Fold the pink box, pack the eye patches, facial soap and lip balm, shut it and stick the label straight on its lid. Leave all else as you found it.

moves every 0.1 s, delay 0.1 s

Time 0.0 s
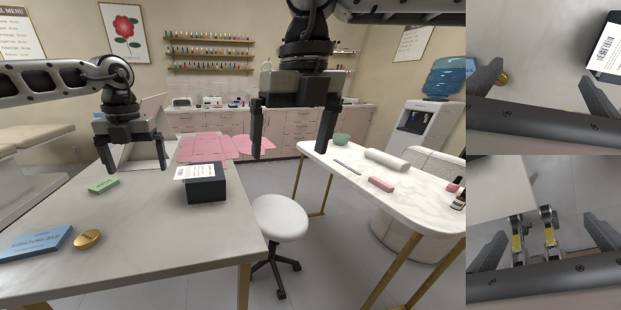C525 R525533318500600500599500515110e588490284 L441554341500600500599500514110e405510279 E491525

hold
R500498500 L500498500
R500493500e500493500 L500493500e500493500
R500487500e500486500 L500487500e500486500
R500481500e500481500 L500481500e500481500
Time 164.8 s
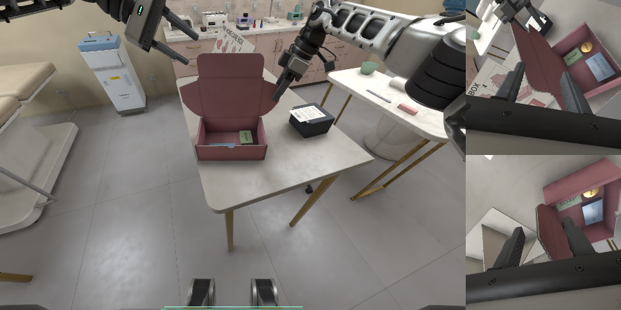C549 R534572378464593505481498402056e575524306 L475536368582556511464565433052e405511293 E500549

L509500524458479480500
L508511519467484484500
L508524511481490491500
L507531505492495496500
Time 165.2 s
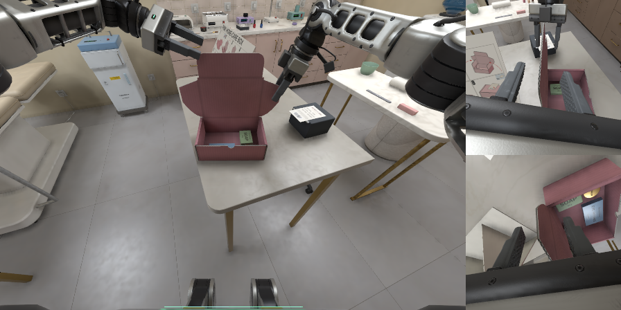C549 R535572378465593506481499402056e575524306 L479539377592538508499523403052e416519301 E500549

L506533502
L504524501
L502510500
hold
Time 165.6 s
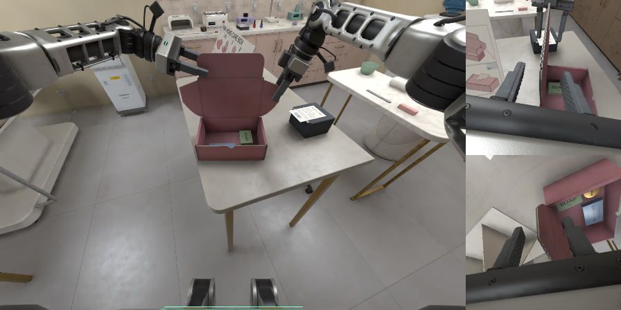C549 R535572378465593506481499402056e575524306 L482550378593536509502519402052e416526302 E500549

hold
R500500498500500500460 L500500498500500500460
R500500496500500500460 L500500496500500500460
R500500495500500500464 L499499496500500500460
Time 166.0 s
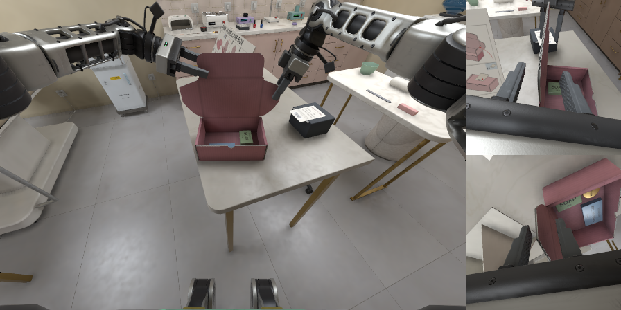C549 R535572377465593505481499402021e575524306 L482550377593536509502519402035e415526302 E500549

R499500495 L500500496503500500481e493494496
R500500496500504500500 L500502494517499501500e477495488
R499500496500508500500 L500503491532500501500
R499500496499510500500 L500505491540500501500
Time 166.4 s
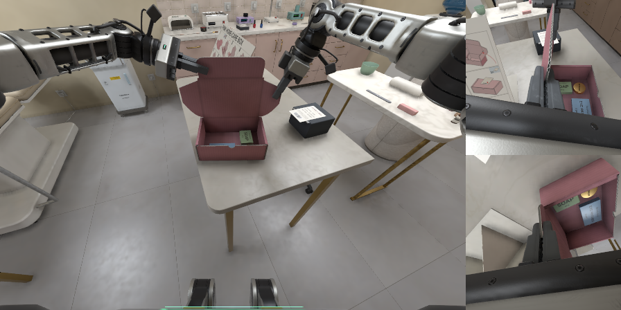C549 R534572376465593508477500403002e579524305 L482551375593535516502536407002e409525299 E500549

R499500496499510500500 L500507492541500501500
R498500496499510500500 L500508494541500501500
R498500496499510500500 L500509495541500501500
R498500496498510500500 L500510496540500501500
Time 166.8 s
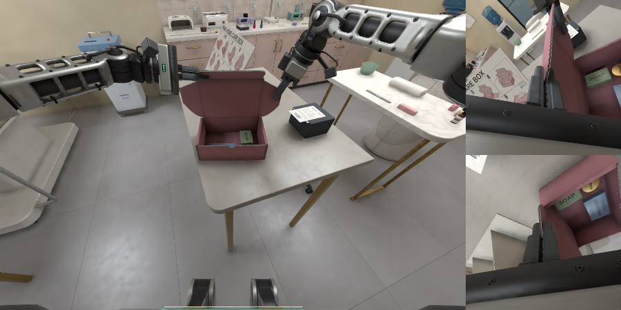C549 R534572374466593513463500407002e584522303 L482553371592520533501584445002e397534291 E500549

R498500496499510500500 L500510497540500501500
R498500497499510500500 L500510499541500501500
R498500497499510500500 L500510501541500501500
R498500497499510500500 L501510502541500501500
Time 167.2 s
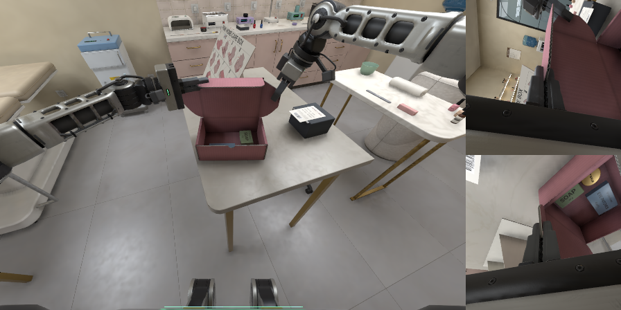C549 R533572373469593518450499414002e587521301 L481557370592499539500600503002e395552286 E500549

R498500497499509500500 L501509502538500500500
R499500498499506500500 L501506501524500500500
R500500499499500500500 L501502500505500500500
R502500502499491500500 L501496499483500500500
